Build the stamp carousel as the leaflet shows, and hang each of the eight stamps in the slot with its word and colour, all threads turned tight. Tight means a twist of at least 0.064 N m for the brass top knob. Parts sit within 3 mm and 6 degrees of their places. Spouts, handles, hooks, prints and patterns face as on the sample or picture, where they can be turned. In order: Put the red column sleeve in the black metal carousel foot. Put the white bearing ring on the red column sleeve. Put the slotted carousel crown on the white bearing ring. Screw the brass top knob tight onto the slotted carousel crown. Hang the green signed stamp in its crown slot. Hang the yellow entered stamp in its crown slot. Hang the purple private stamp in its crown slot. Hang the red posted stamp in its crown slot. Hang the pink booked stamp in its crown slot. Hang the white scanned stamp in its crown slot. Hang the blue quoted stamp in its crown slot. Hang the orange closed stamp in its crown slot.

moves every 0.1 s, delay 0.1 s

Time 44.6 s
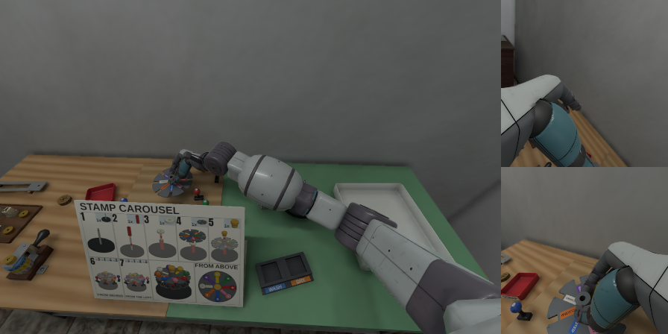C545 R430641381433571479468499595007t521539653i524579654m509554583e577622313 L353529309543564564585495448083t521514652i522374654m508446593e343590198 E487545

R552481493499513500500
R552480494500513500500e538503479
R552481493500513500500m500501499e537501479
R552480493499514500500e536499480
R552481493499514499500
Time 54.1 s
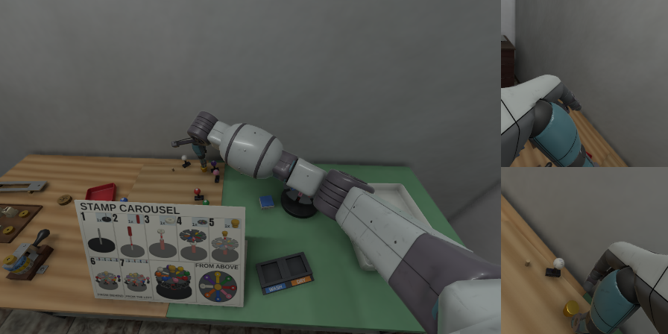C545 R449647411499600501466499594027t521525653i522591654m509554593e560605329 L354529309542564564586495448083t521514652i522374654m508446593e343590198 E487545

hold
R500501499
R500501499500500500500
R500502500
R500505500
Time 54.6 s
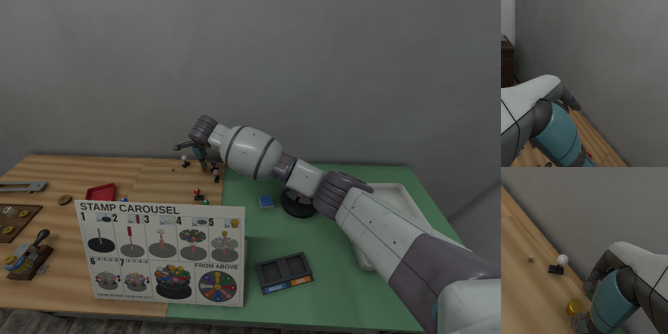C545 R449650412500600501465499593027t521525653i522591654m509554593e560606329 L353529309542564564585495448083t521514652i522374654m508446593e343590198 E487545

R500510500
R500515500
R500518500
R500517499
R500513500
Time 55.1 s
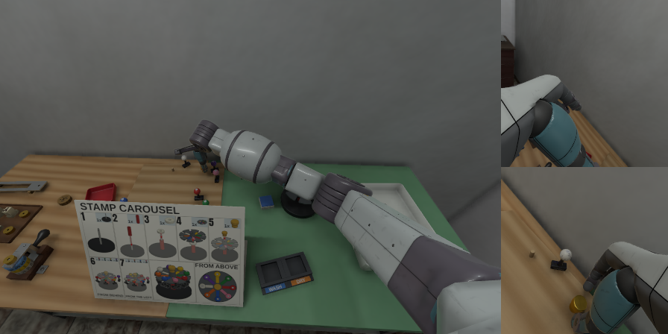C545 R449654412500600501464499593027t521525653i522591654m509554593e559608328 L353529309542564564585495448083t521514652i522374654m508446593e343590198 E487545

R500506500
R500502500
hold
hold
Rt500505500i500498500
Rt500507500i500496500
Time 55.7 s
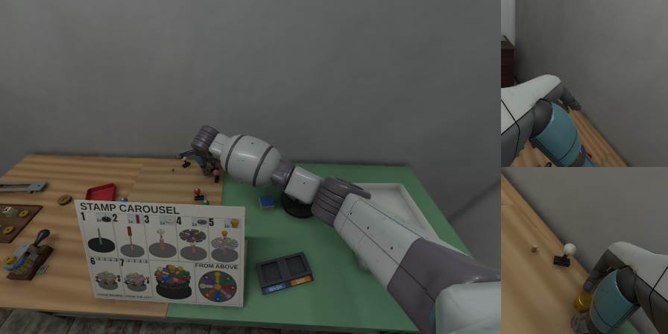C545 R449659412500600501464499593027t521525653i522591654m509554593e559609327 L353529309542564564585495448083t521514652i522374654m508446593e343590198 E487545

hold
Rt500505500i501496500
Rt500504500i501496500
Rt500504500
Rt500504500i500496501
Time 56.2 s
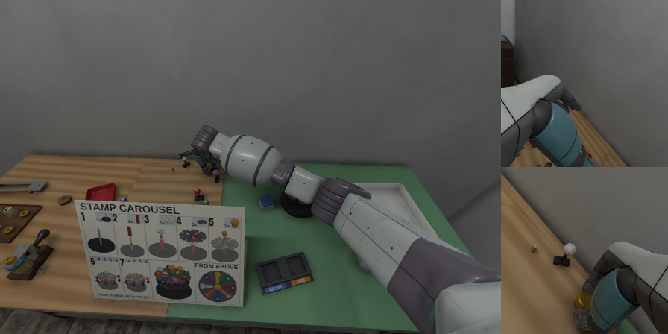C545 R449659412500600501464499593015t522534653i523585655m509554593e559609327 L353529309542564564585495448083t521514652i522374654m508446593e343590198 E487545

Rt500505500
Rt499500500i500498500
Rt500505498i500495498m500500499
Rt501510497i502490497m500500496
Rt502515496i502487496
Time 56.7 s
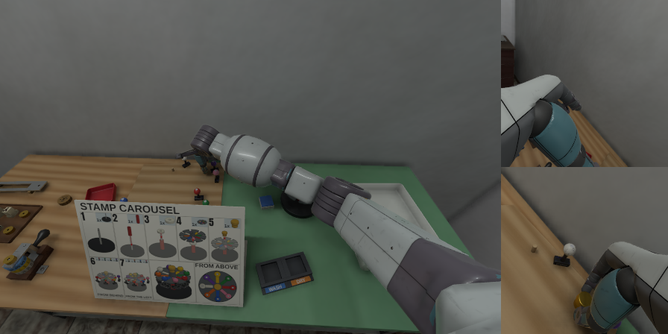C545 R449659412500600501464499593012t521536653i523582655m509554592e559609327 L353529309542564564585495448083t521514652i522374654m508446593e343590198 E487545

Rm500500496
Ri501487497m500500496
Rm500500496
Rm500500496
hold
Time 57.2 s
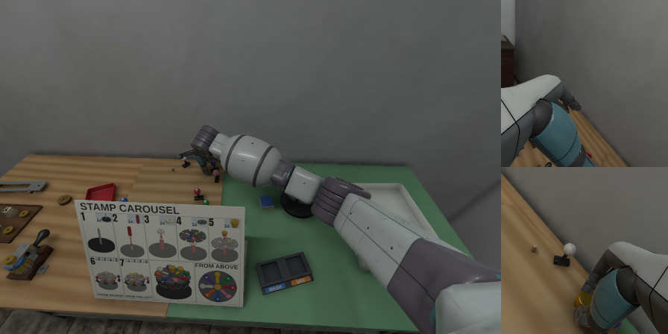C545 R449659412500600501464499593010t522537653i523581655m509554585e559609327 L353529309542564564585495448083t521514652i522374654m508446593e343590198 E487545

Rm500500496
R500496500
R500490500500499499500
R501478500m500501498
R502464499e506485510
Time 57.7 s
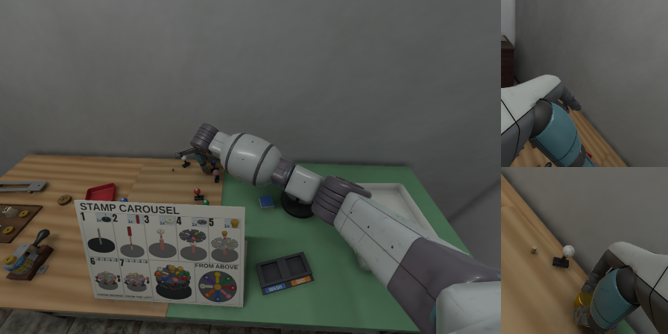C545 R449656412501600501464500593010t522537653i523581655m509554580e559608327 L353529309542564564585495448083t521514652i522374654m508446593e343590198 E487545

R509456496500499500500
R521458492500498500500
R535469487499497500500
R546480482499497500500
R552487479e555498490
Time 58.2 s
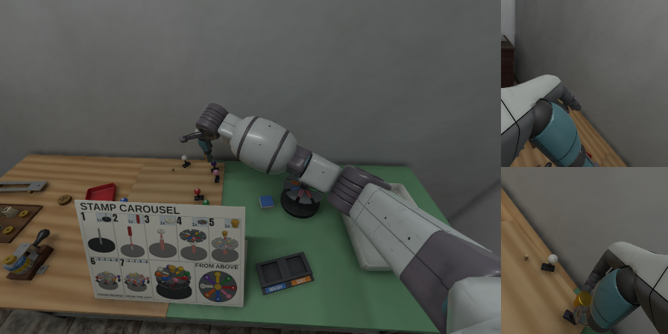C545 R459637407500600501461499592011t522537653i523581655m509555579e569603330 L353529309543564564585495448083t521514652i522374654m508446593e343590198 E487545

R554490478499498499500
R553490479499497499500
R553492478499497500500
R553492479499498500500
R554492479499498500500e554488479
